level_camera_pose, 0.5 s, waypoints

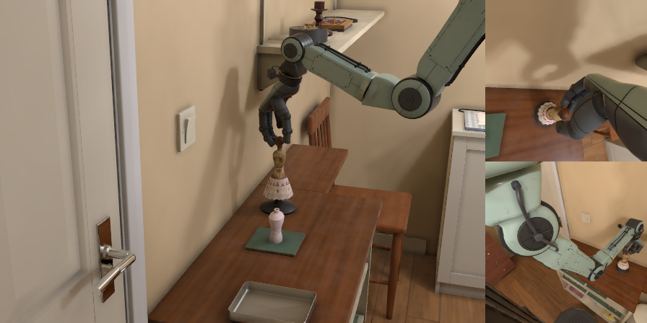R 109 499 1689, 21 94 -27, -58 34 74, 34, tips 20 30 148, 31 83 150, 8 82 150, -14 49 80. Camera 713, 0 32 95, 100 -1 0
R527625672521594473442534574034t500500500i500500500m500500500r500500500

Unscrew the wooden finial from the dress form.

R528625672498594466505534594034t500500501
